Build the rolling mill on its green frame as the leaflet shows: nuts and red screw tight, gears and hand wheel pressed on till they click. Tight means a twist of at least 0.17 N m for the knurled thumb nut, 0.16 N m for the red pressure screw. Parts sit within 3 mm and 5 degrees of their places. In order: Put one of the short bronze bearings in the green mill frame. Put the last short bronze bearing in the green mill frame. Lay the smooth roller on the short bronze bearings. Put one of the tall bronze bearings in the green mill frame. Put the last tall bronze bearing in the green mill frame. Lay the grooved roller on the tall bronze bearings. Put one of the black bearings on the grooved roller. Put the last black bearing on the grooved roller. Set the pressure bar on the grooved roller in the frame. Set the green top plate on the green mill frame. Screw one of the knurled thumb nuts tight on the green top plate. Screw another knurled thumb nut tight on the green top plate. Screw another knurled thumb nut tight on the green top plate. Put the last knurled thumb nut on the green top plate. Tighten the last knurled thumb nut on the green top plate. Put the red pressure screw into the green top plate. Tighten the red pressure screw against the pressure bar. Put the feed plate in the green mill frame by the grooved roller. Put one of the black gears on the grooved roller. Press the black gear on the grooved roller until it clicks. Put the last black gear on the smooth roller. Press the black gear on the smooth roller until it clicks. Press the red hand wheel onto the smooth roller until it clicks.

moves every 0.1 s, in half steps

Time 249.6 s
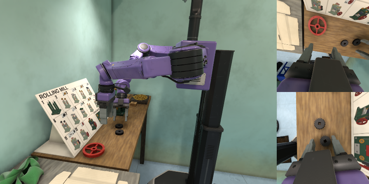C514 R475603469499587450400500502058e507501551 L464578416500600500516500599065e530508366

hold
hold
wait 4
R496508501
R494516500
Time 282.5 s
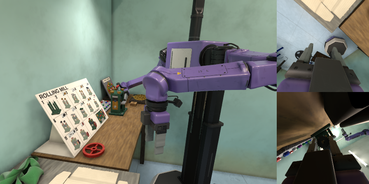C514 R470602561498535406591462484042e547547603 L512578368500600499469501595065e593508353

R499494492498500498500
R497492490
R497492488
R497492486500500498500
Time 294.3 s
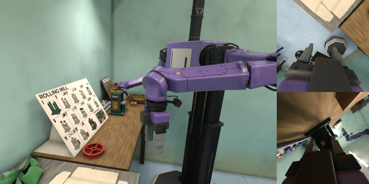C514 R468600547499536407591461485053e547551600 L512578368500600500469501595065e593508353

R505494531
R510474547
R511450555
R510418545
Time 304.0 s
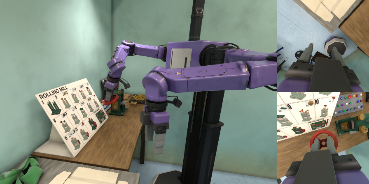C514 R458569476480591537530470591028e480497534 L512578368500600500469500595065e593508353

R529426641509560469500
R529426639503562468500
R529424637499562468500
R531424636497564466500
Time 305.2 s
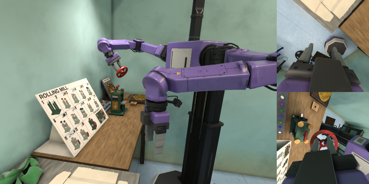C514 R470540538559581506575443535028e498490590 L512578368500600500469500595065e593508353

R517580594472572473500
R513608576470568481500
R508624563469566485500
R505630555469564489500
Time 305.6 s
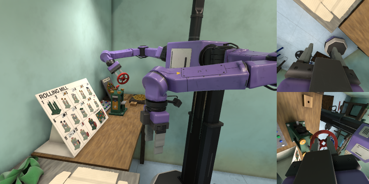C514 R472554549564572475577439518028e510502602 L512578368500600500469501595065e593508353

R503632553469564489500
R501632552469564489500
R499634554469564489500
R497634556471564491500
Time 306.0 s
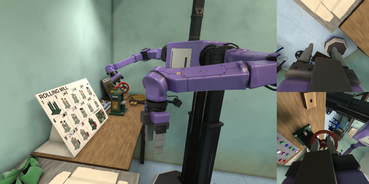C514 R473577558553559439575434502028e517507607 L512578368500600500469501595065e593508353

R497632556471562491500
R495626552475558492500
R493606529480544494500
R493582505488528497500
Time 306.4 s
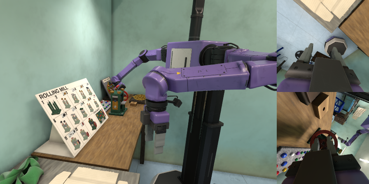C514 R472596565535547419570429490028e515512605 L512578368500600499469501595065e593508353

R495550491
R497526488
R499508494500502502500
hold
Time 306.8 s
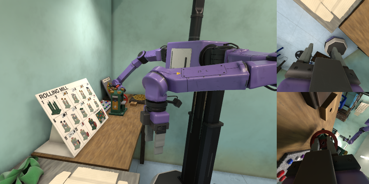C514 R471600564532546417570430488028e511514603 L512578368500600500469501595065e593508353

hold
hold
hold
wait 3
R500500498
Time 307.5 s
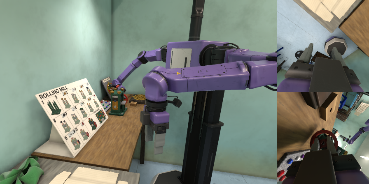C514 R471600564532546417570430488028e512514603 L512578368500600499469501595065e593508353

R498500496
R499498492500500498500
R499498490
R499498488
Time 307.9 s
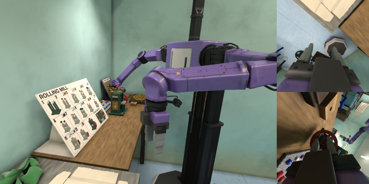C514 R471600563532546417570429488028e511514603 L512578368500600499469501595065e593508353

R499498488498500498500
R499498486
R497498486498500496500
R497498488
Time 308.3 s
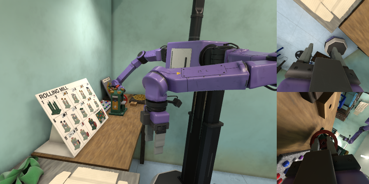C514 R471600560533545417569428488028e511515602 L512578368500600499469501595065e593508353

R499498488
R499498488500500498500
R499498488500500498500
R499498488
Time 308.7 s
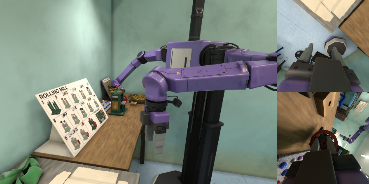C514 R471600559533544417568427488028e510515602 L512578368500600499469501595065e593508353

R499498488500500498500
R499500488
R499500490
R499500492
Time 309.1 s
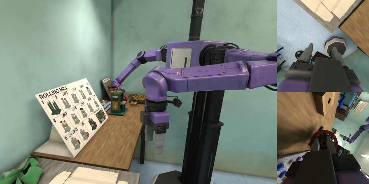C514 R471600557534544417567427488028e510515602 L512578368500600499469501595065e593508353

R499498494
R499498494
R499498494
R499498492
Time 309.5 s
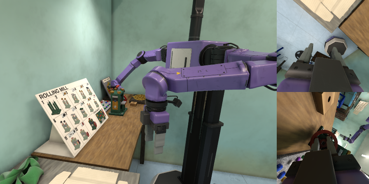C514 R470600556534544417567427488028e510515602 L512578368500600499469501595065e593508353

R499500490500500502500
R499500488500500504500
R499500488499500506500
R499498490
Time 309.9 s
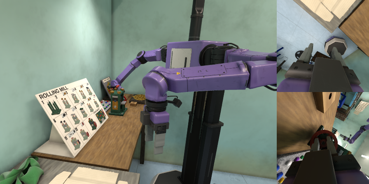C514 R470600554533545417569428488028e510514602 L512578368500600499469501595065e593508353

R499498490
R499498490
R499500490
hold
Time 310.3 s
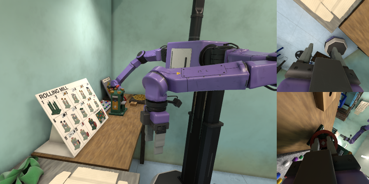C514 R470600553532545417569429488028e510514602 L512578368500600499469501595065e593508353

hold
hold
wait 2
R501498494500498502500
R501498492
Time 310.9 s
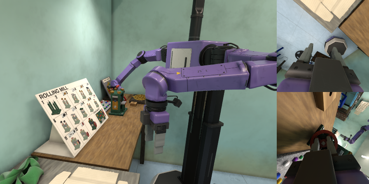C514 R470600553532546417569429488028e510514602 L512578368500600499469501595065e593508353

R499498490
R499498488
R500498484500500500500
R498498480
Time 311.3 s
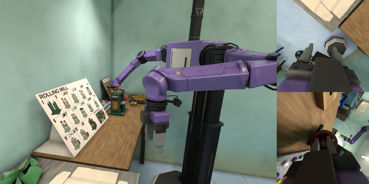C514 R470600552532546417570429488028e510514602 L512577369500600499470501595065e593508353

R498498476
R497498472
R495498465 L501502494
R496498461
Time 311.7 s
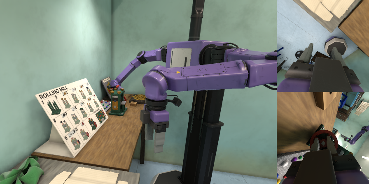C514 R469600552532546417570429487028e510514602 L512577369500600499470501595065e593508353

R494498459 L501504492
R499498494500500500500 L499504494 B500500500
hold
R500498496
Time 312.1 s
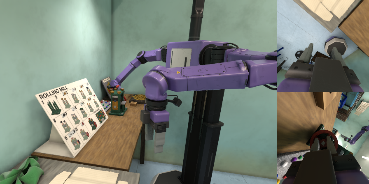C514 R469600552532546418569429488028e510514602 L512577369500600499470501595065e593508353

hold
hold
hold
R500498496
